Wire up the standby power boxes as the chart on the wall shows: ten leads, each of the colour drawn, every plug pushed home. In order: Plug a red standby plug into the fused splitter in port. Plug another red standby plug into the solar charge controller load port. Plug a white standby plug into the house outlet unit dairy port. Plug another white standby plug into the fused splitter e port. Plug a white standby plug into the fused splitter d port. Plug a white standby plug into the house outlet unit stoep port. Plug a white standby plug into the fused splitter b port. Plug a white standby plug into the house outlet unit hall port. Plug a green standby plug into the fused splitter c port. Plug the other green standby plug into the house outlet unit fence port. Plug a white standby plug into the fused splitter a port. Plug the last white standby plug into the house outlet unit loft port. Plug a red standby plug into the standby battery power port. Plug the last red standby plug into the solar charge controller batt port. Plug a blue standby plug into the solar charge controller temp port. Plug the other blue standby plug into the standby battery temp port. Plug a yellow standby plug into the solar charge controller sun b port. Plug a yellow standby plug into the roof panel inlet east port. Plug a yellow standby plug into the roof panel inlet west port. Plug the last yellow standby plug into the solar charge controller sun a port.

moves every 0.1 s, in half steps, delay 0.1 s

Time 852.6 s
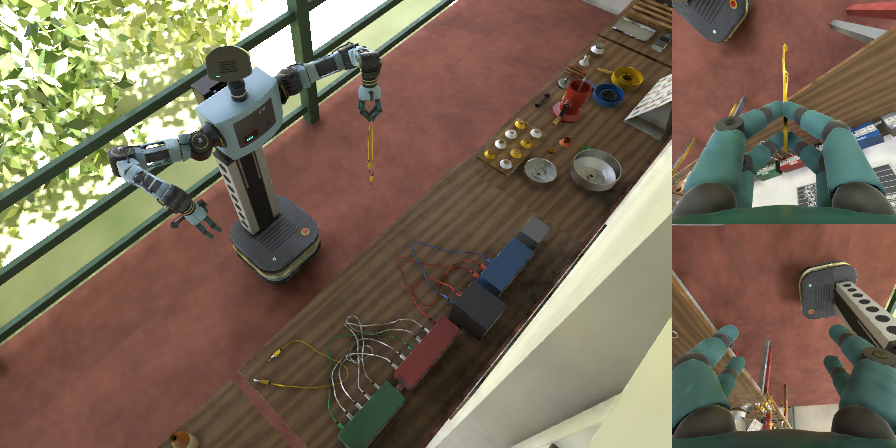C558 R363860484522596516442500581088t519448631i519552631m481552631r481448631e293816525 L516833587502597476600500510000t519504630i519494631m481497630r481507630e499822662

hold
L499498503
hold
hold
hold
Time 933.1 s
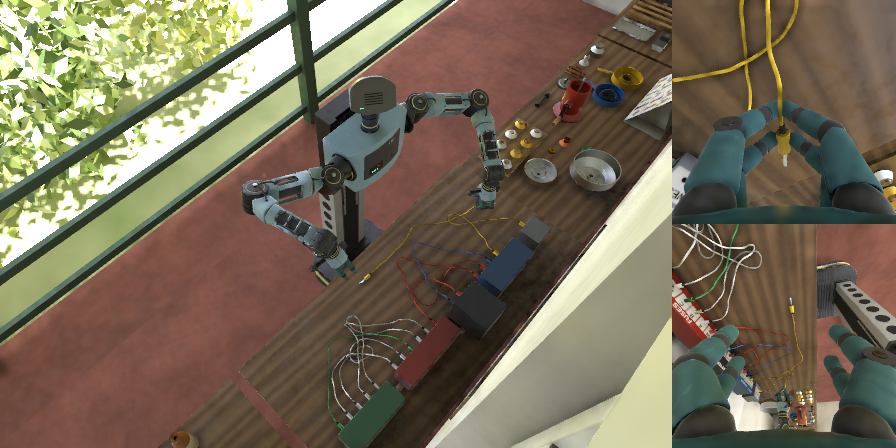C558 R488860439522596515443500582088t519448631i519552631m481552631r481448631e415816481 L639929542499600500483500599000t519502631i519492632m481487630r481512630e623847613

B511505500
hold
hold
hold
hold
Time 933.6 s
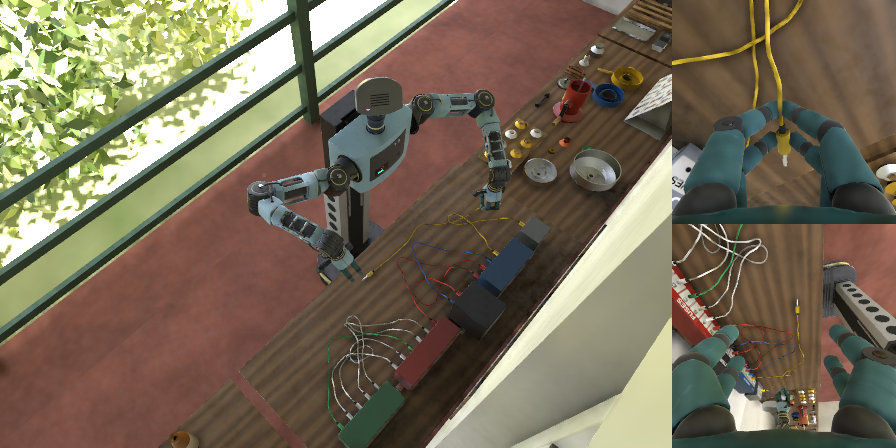C558 R491860438522596515443500582088t519448631i519552631m481552631r481448631e421816479 L642928540500600500483500599000t519502631i519492632m481487630r481512630e629847611

hold
hold
hold
hold
hold
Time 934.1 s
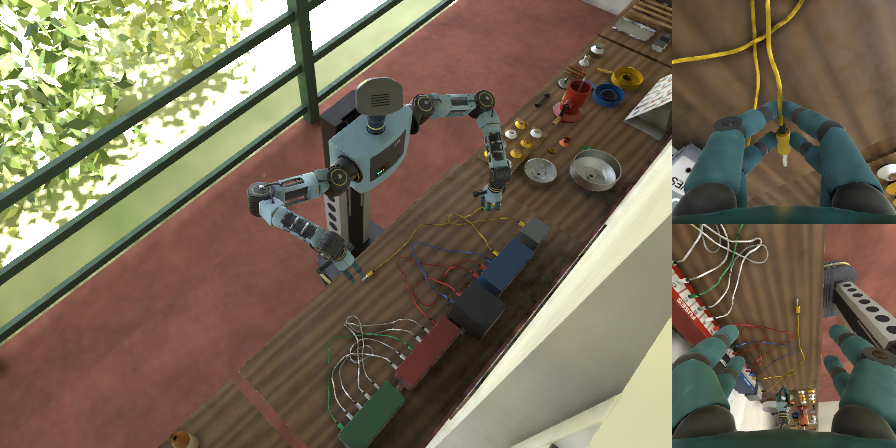C558 R491860437522596515443500582088t519448631i519552631m481552631r481448631e421816478 L643928540500600500483500599000t519502631i519492632m481487630r481512630e629847611

hold
hold
hold
hold
hold
hold
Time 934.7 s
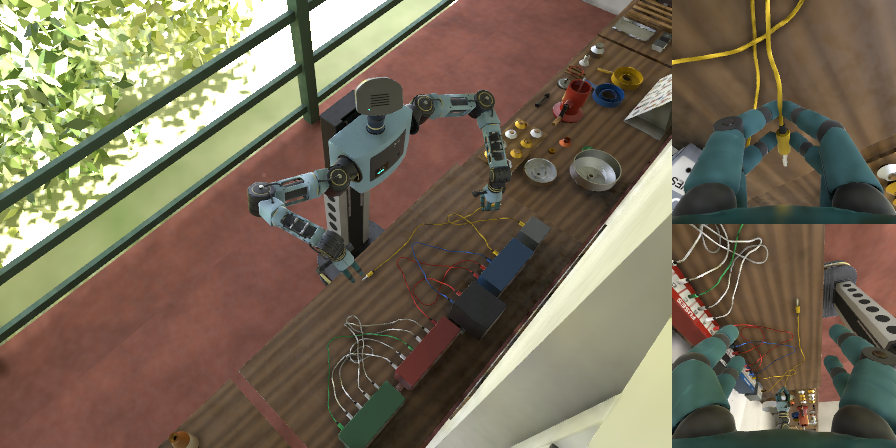C558 R491860437522596515443500582088t519448631i519552631m481552631r481448631e421816478 L643928540500600500483500599000t519502631i519492632m481487630r481512630e629847611

hold
hold
hold
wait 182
L506498494500504500500
L510496486500512500500
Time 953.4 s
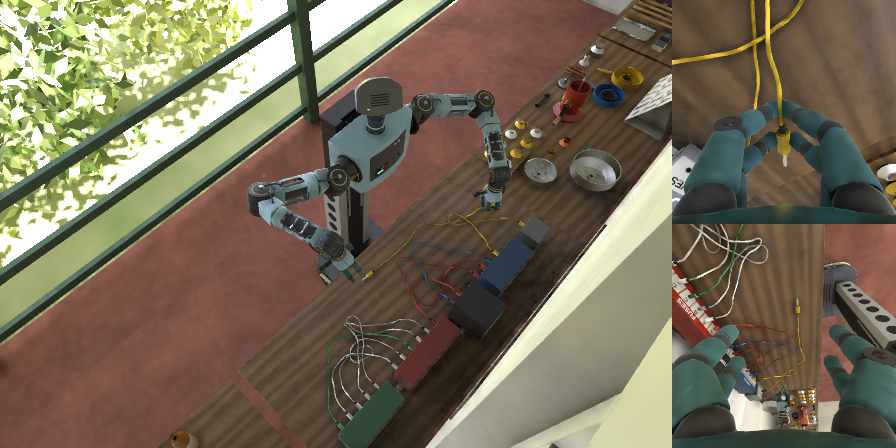C558 R491860437522596515443500582088t519448631i519552631m481552631r481448631e421816478 L643928540500600500483500599000t519502631i519492632m481487630r481512630e629847611

L516494477501530497500
L520494469499550496500
L524496464498570494500
L529498461498584494500
L531502460497592492500
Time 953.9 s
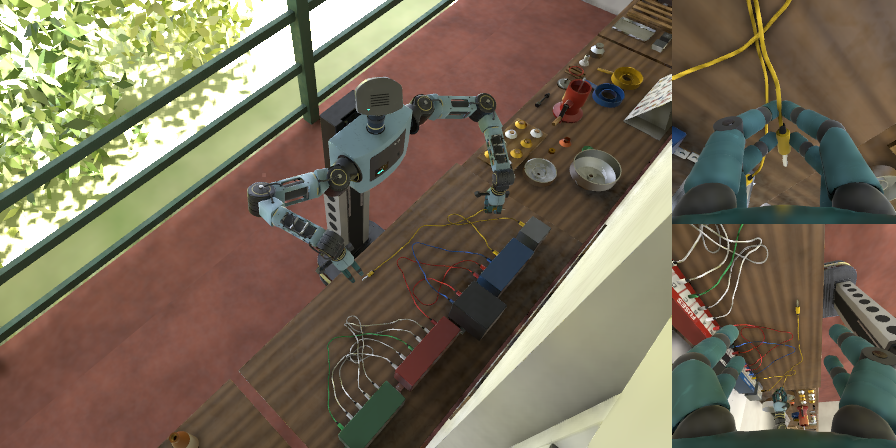C558 R491860437522596515443500582088t519448631i519552631m481552631r481448631e421816478 L646928535501600500507500600000t519502631i519492632m481487630r481512630e630848606

L532506462496594493500
L534512460496590493500
L536516461496580493500e504506459
L535520462497556495500
L532520469
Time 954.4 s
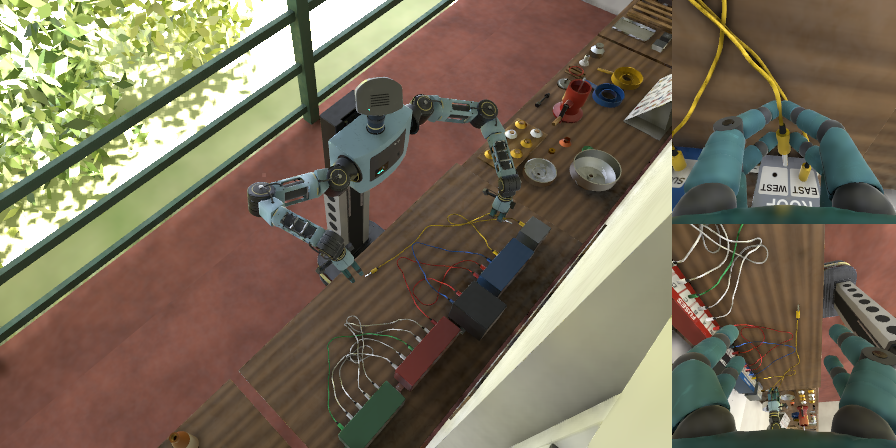C558 R491860437522596515443500582088t519448631i519552631m481552631r481448631e421816479 L653929527504600496565500576000t519502631i519492632m481487630r481512630e631849598

L523518477
L516514484
L509508492
hold
hold
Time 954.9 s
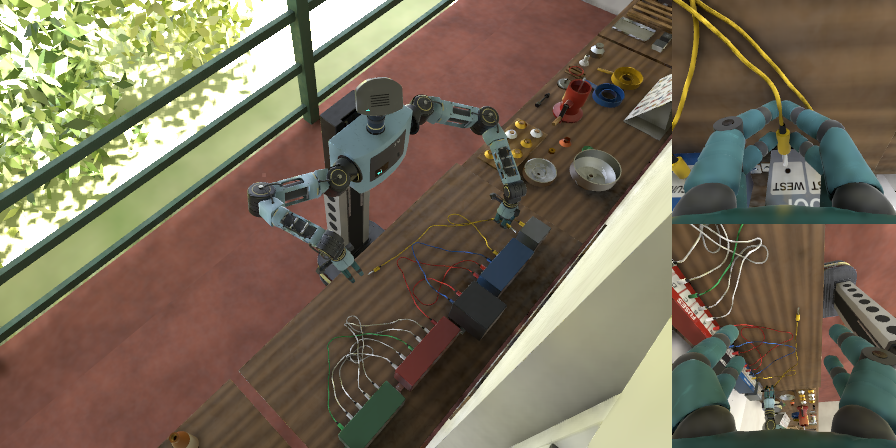C558 R491860437522596515443500582088t519448631i519552631m481552631r481448631e421816479 L658933522504600495574500567000t519502631i519492632m481487630r481512630e631851592

hold
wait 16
L504500499499500498500
L509500499496500498500
L511500498
L508498497
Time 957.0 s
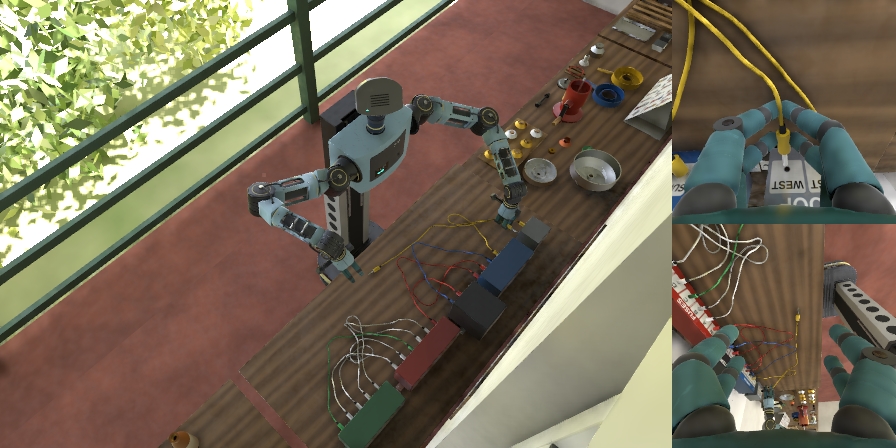C558 R491860437522596515443500582088t519448631i519552631m481552631r481448631e421816479 L659933521505600494574500567000t519502631i519492632m481487630r481512630e631851592

L507498496499500498500
L508498494
L512498492
L512498489
L512498489
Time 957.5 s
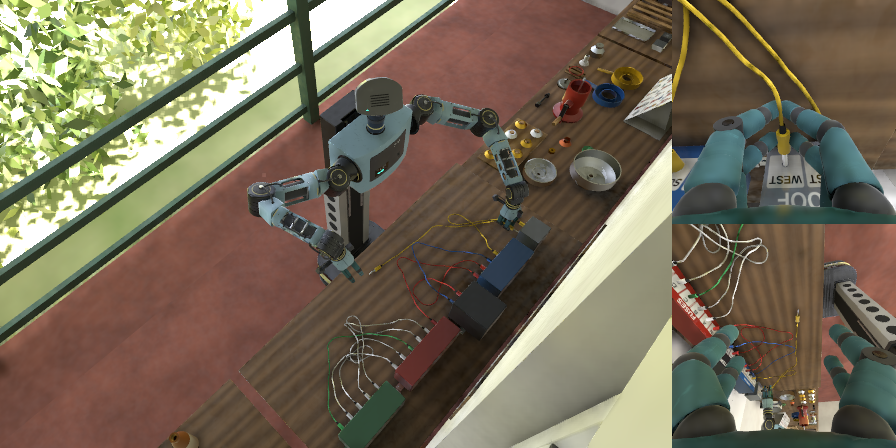C558 R491860437522596515443500582088t519448631i519552631m481552631r481448631e421816479 L661933520506600493574500567000t519502631i519492632m481487630r481512630e630852590

L512498489
L512498489
L514498488
L514498486
L517500486
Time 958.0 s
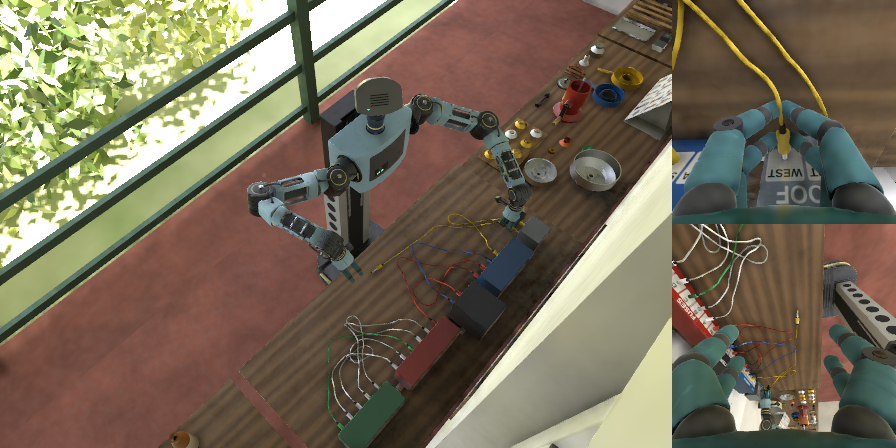C558 R491860438522596515443500582088t519448631i519552631m481552631r481448631e421816479 L663933517506600493574500567000t519502631i519492632m481487630r481512630e630852587

L517498486
L516498484
L519498482
L519500482
hold
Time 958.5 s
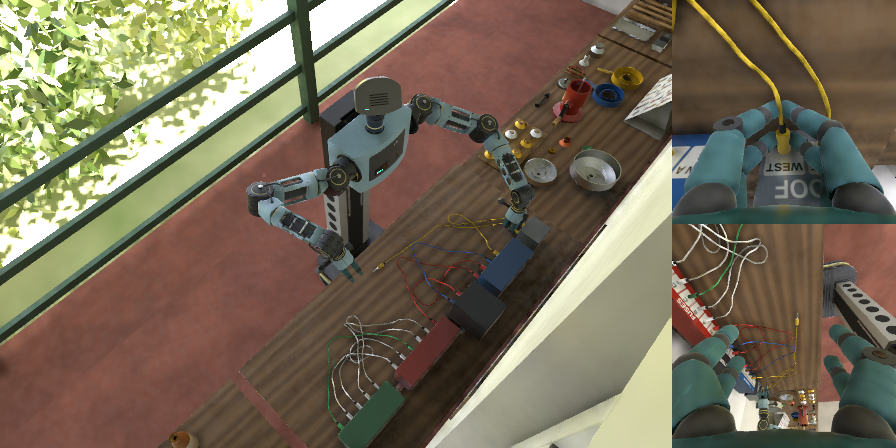C558 R491860438522596515443500582088t519448631i519552631m481552631r481448631e421816478 L666933515506600494574500567000t519502631i519492632m481487630r481512630e629853583

L509498492
hold
hold
hold
L503498498t500482489i500529482m500526486r500475486
L501498502t500496495i500514491m500514493r500487493
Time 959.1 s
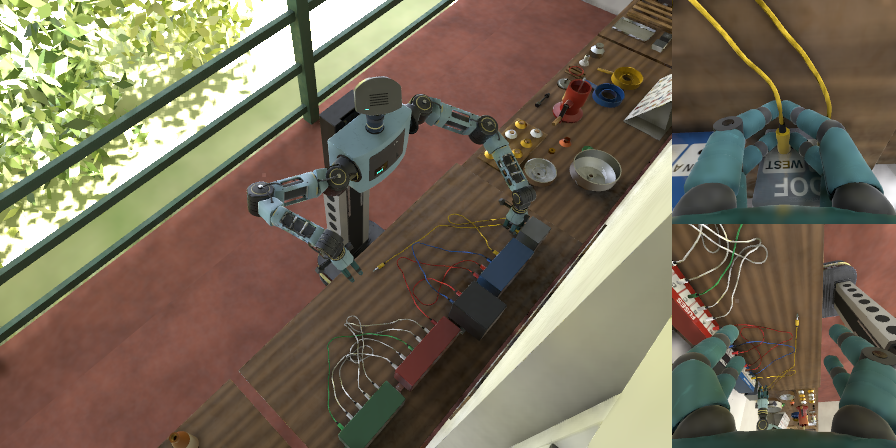C558 R491860438522596515443500582088t519448631i519552631m481552631r481448631e421816478 L666933515506600494574500567000t519502631i519492632m481487630r481512630e629853581

L499498503t500513499i500494498m500498499r500503499
L500494500t500517500i500487500m500492501r500509501
L499484503t500516501i500484501m500491501r500509501
L493470507t500509501r500507501
L477450523i500496500m500497500r500503500
